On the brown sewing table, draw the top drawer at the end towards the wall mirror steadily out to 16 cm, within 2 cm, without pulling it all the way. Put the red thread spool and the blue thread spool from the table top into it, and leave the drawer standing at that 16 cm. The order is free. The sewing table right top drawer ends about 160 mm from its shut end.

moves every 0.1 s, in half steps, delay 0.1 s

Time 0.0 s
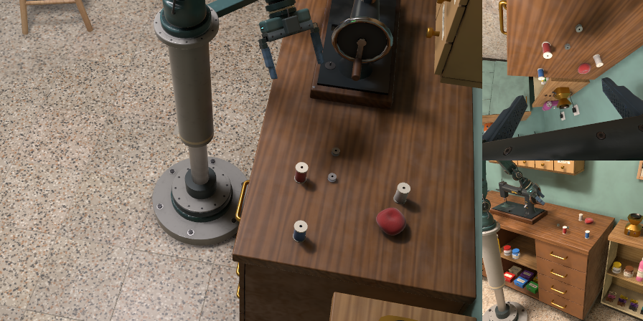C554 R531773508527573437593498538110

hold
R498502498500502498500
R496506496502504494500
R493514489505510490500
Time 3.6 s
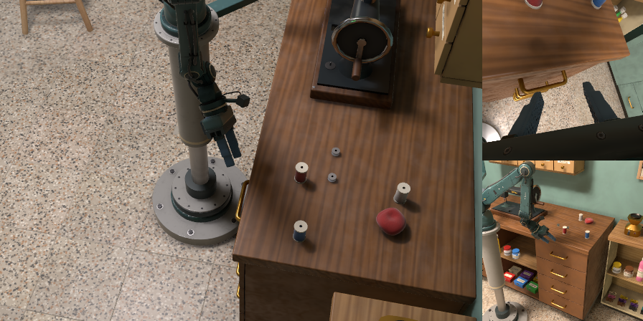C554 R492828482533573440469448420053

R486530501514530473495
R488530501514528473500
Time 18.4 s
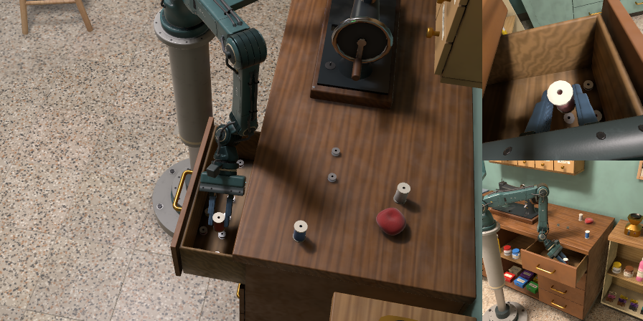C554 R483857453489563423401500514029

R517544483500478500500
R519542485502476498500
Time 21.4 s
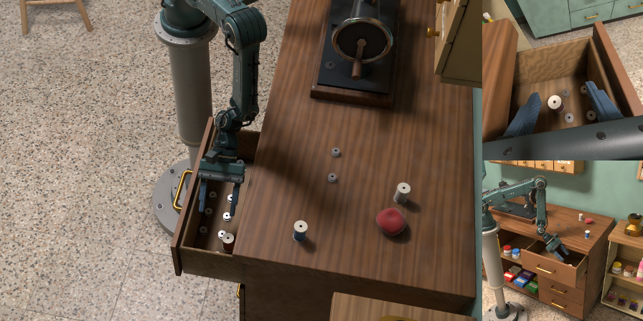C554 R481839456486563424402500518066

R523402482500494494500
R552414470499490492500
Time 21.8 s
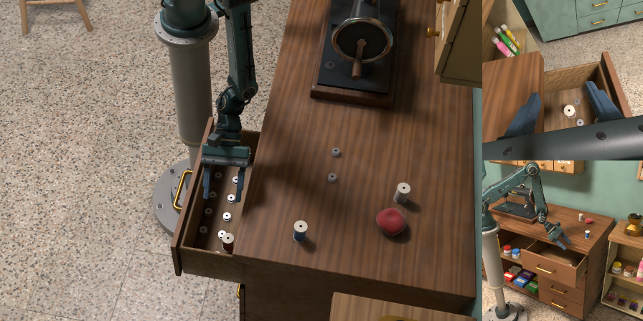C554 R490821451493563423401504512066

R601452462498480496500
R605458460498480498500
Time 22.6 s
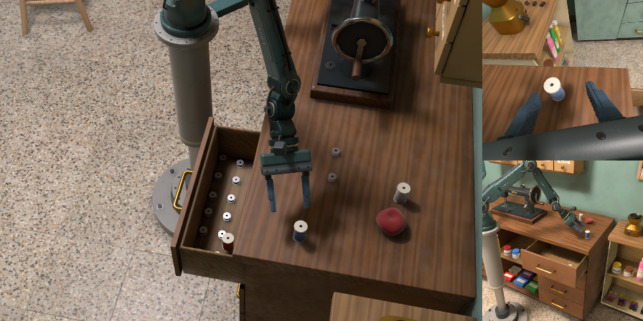C554 R528813437510563423401501487066

R519506493
hold
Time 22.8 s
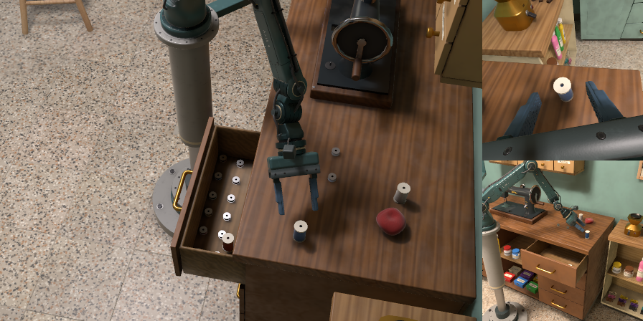C554 R530814437511563423401500486066

hold
hold
hold
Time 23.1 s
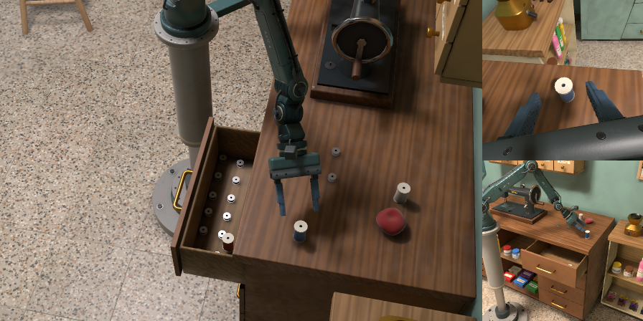C554 R530814436511563423401500486066

R501518490
R504534478
R504550468
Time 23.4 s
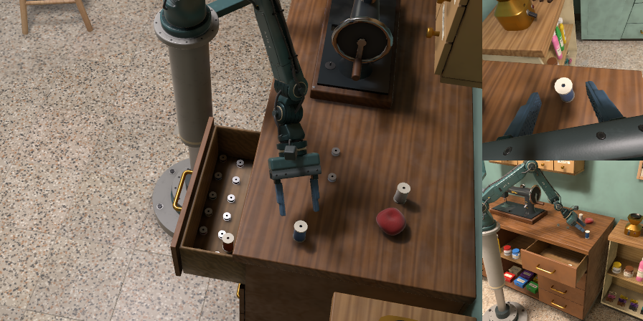C554 R530816435511563423401500486066

R504548468
R504542474
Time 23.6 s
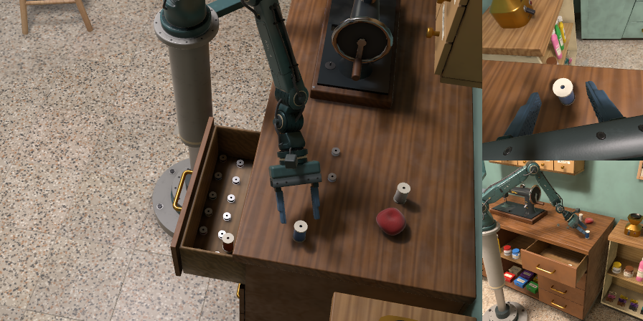C554 R531820432511563423401500486066

R503528482
R501514492
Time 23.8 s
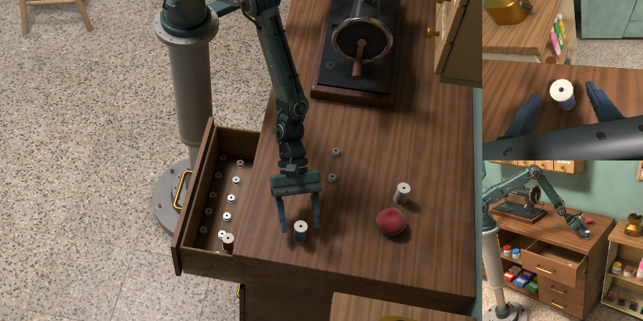C554 R531824430511563423401500486066

hold
R500502500
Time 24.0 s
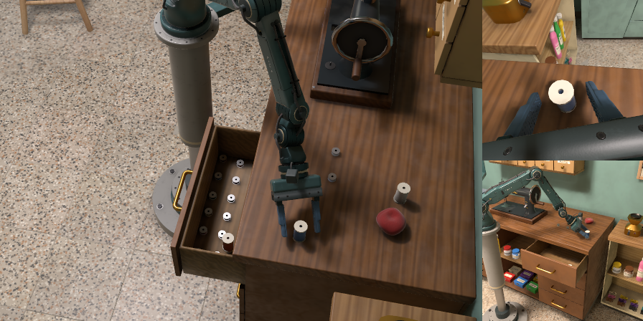C554 R531825429511563423401500486066

R500502500500500500460
R500500500500500500460
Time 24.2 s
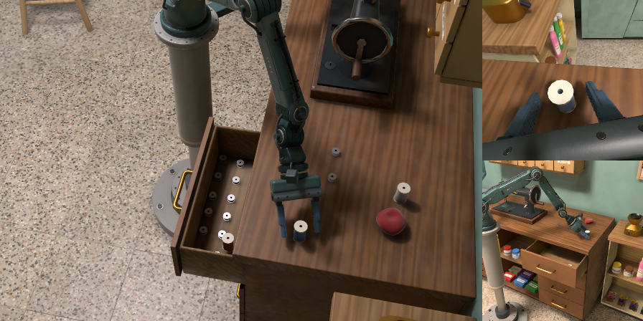C554 R531825429511563423401500486066

R500500500500500500460
hold
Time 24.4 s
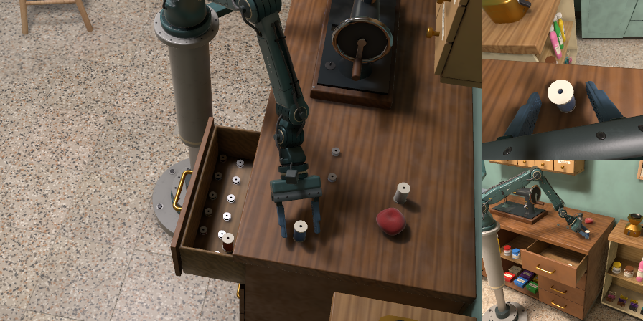C554 R531825429511563423401500486063

R500500500500500500460
R500500500500500500470
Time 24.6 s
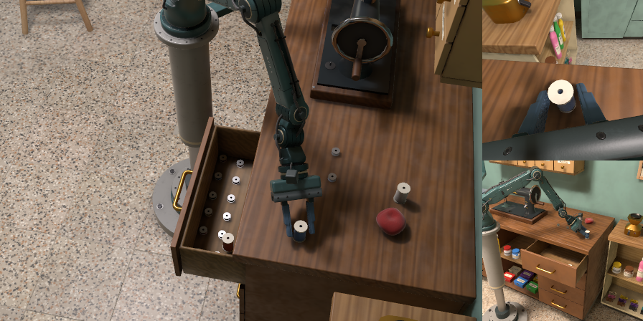C554 R531825429511563423401500486030

hold
hold
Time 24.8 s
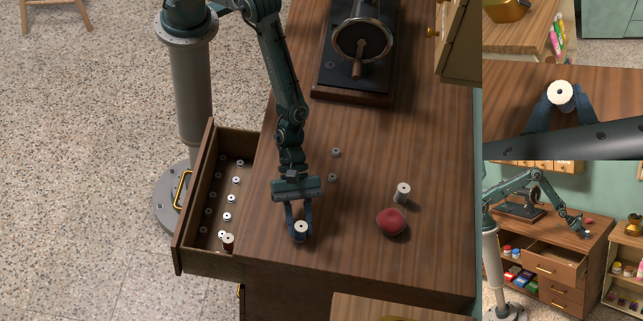C554 R531825429511563423401500486030

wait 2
R496486506500504498500
R485474517500508498500
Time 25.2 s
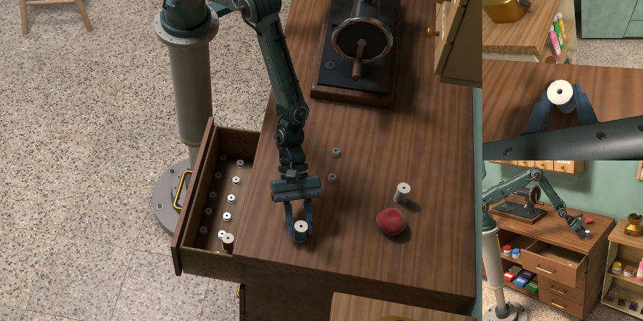C554 R531825429511563423401500486029

R462472545504512500500
R438482573508516503500
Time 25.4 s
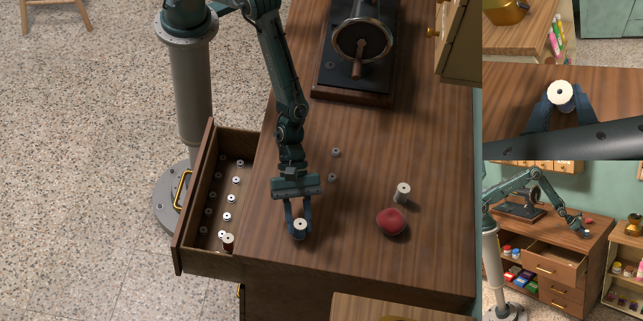C554 R529822431509563423401501489029

R421490590510518505500
R415496590508520507500
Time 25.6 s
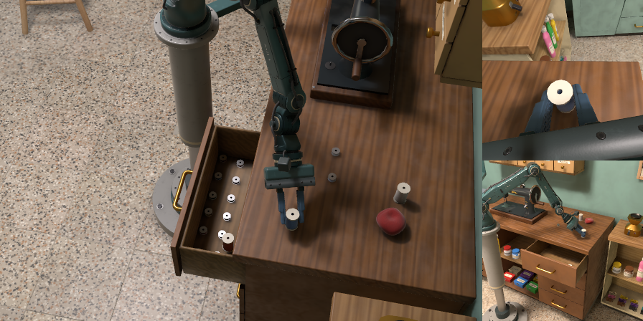C554 R523821439504565425400500495029

R411502587506520506500
R407508585504520504500
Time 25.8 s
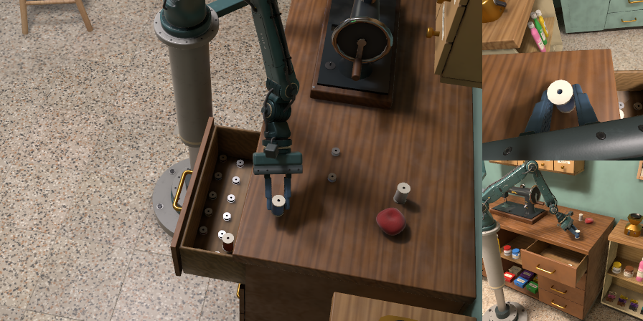C554 R516821446500567426400499499029

R403514581502518502500
R404518575498518502500
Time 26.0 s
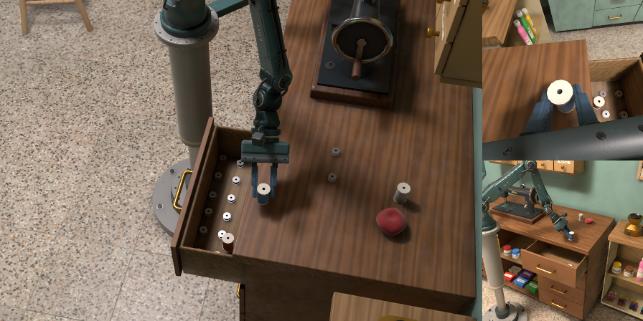C554 R505821456493568427400497507029

R406524569494516502500
R415530562492512499500
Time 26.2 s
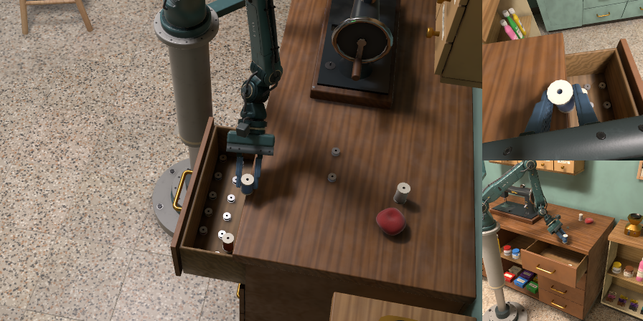C554 R496823463488567427401497513029

R436536545492506497500
R462536527492502497500
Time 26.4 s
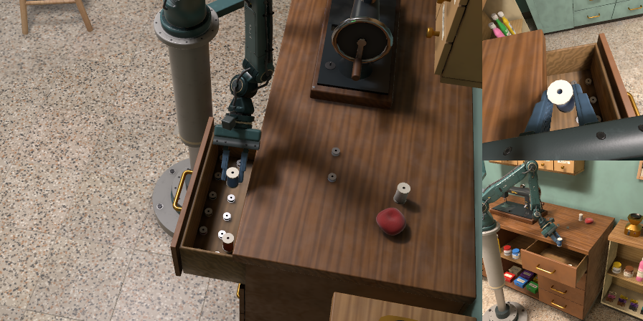C554 R488826469486565426401498517029

R485524511494500498500
hold
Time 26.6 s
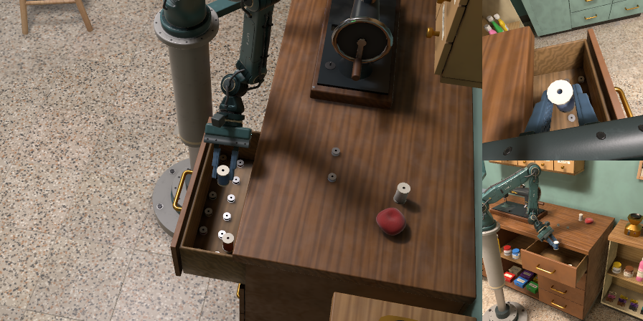C554 R485830471487564424401499517029

hold
hold
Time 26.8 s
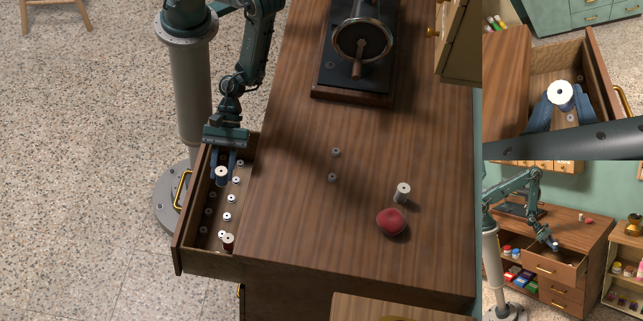C554 R485830471487563424401500517029

R500524498
R500548496500502500500
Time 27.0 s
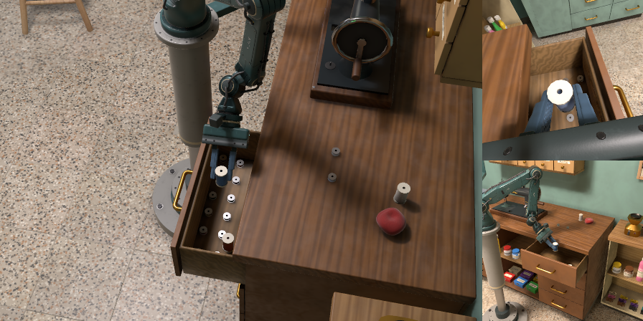C554 R485830471487563424401500517029

R500572494
R503582492500502500500
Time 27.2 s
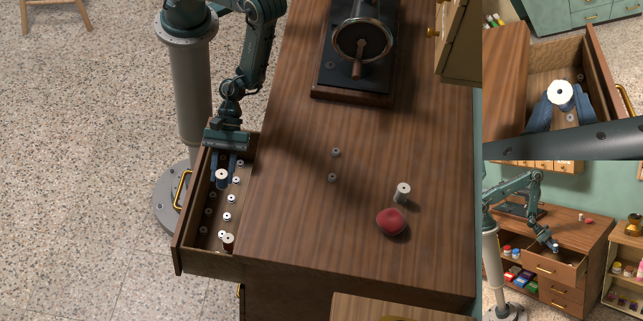C554 R485836471486563424402500517029

R503582492
R503574490500498500500
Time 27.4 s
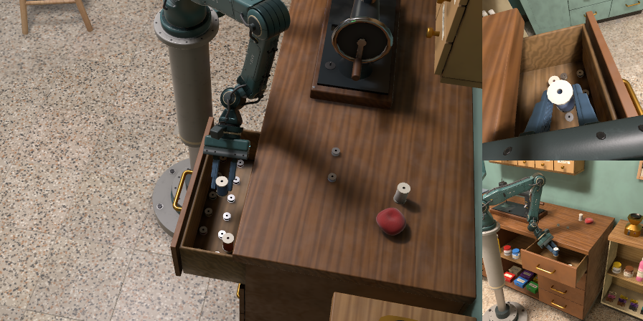C554 R485844470486563424402500518029

R505564490500494500500
R507558488500490500500
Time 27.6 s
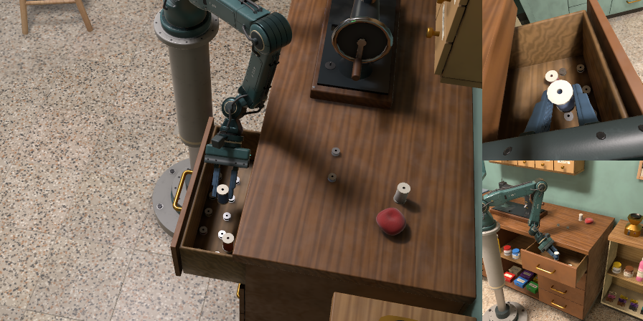C554 R485851469487563423401500517029

R511552487500486500500
R513548483500482500500
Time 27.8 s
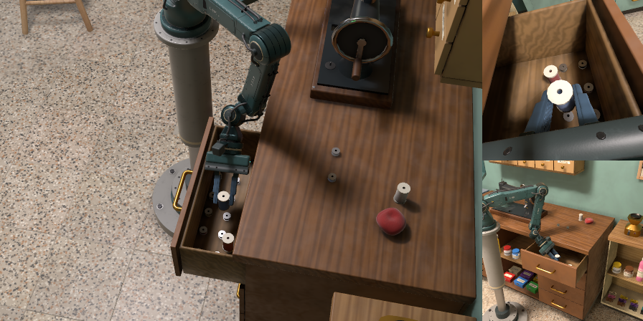C554 R486857468489563423401500514029

R517542483500478500500
R519540483500476500500
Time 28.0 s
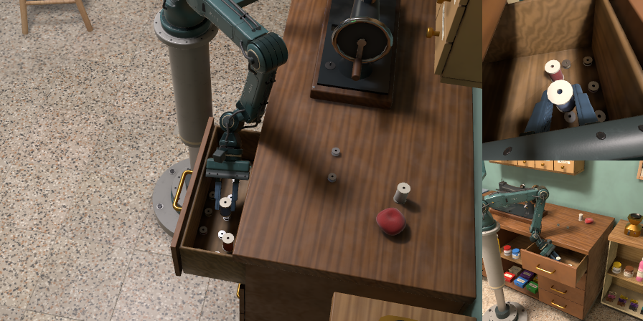C554 R487862466494563422400500507029

R519538485500476498500
R515536487500478498500
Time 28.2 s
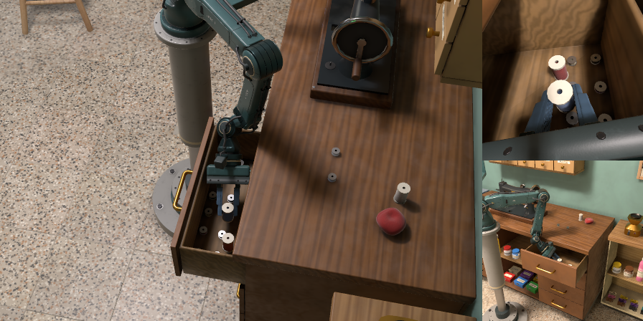C554 R489864465499563422400499501029

R513530491502480500500
R511524493502484500500
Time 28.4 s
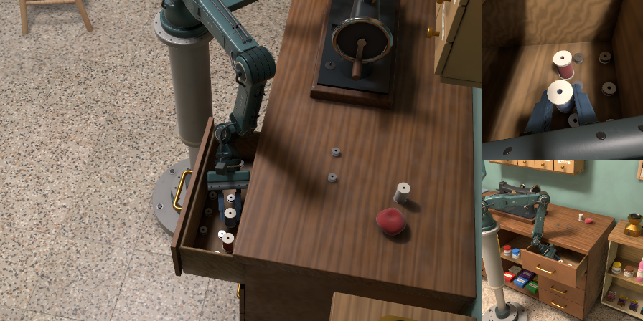C554 R491869463506563422400500492029

R506514494500490500500
R502508496500494500500
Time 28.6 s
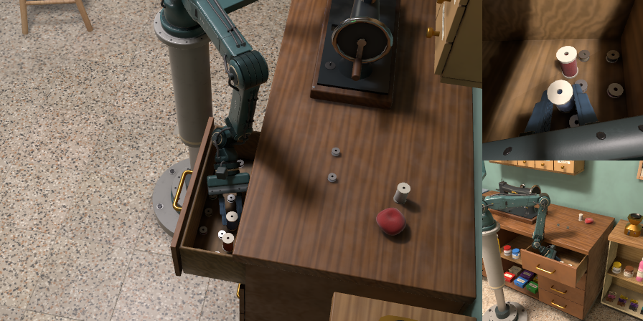C554 R492871462510563423401500487029

hold
hold
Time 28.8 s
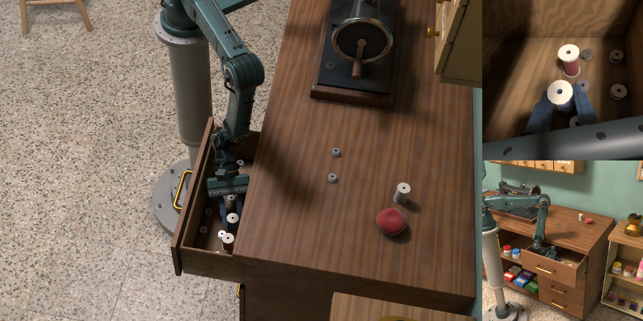C554 R492872462511563423401500486029

hold
hold
